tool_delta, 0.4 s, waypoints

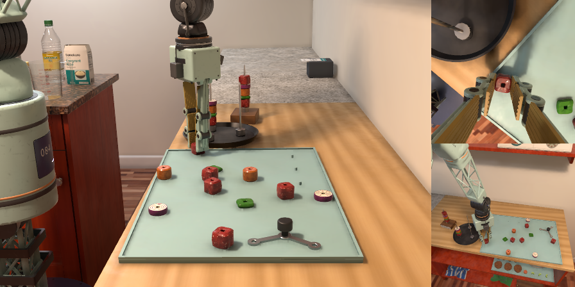R -57 384 1257, 0 100 0, 52 0 -85, 29. Base. Camera 1308, -1 30 95, 100 3 0

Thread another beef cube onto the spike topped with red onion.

R500500480500500500497 B499500500
